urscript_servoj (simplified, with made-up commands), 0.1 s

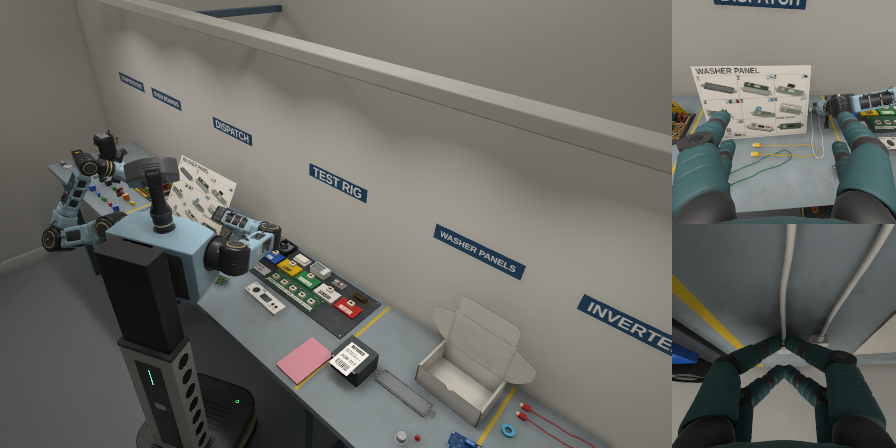R joints 70 5 -90 77 34 -93 14, 563 -14 28, 54 -30 -79, 49 87 0, 1, tips 18 -9 129, 19 8 129, -19 4 130, -19 -5 130. L joints -17 61 73 137 107 -86 96, 362 326 375, 76 -43 -50, -47 -88 5, 112, tips 19 64 131, 19 -64 131, -19 -64 131, -19 64 131. Torso joints 707. Base. Camera -848 -834 1219, 79 23 -57, 31 -95 5
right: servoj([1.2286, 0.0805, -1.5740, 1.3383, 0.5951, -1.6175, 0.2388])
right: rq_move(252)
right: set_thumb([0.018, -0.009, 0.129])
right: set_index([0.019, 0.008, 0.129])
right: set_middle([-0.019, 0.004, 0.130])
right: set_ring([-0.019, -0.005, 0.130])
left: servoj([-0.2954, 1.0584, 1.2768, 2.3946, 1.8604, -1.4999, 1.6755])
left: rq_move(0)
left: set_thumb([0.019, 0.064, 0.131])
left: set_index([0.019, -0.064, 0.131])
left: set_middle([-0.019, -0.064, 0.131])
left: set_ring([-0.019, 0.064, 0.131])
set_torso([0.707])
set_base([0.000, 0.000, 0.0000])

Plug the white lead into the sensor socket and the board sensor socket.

right: servoj([1.2857, 0.1289, -1.5390, 1.4870, 0.6205, -1.6686, 0.1935])
right: rq_move(255)
right: set_thumb([0.018, 0.012, 0.117])
right: set_index([0.019, -0.023, 0.107])
right: set_middle([-0.019, -0.029, 0.104])
right: set_ring([-0.019, 0.029, 0.104])
left: rq_move(47)
left: set_thumb([0.019, 0.053, 0.131])
left: set_index([0.019, -0.054, 0.131])
left: set_middle([-0.019, -0.054, 0.131])
left: set_ring([-0.019, 0.054, 0.131])
set_base([0.000, 0.000, -0.0001])
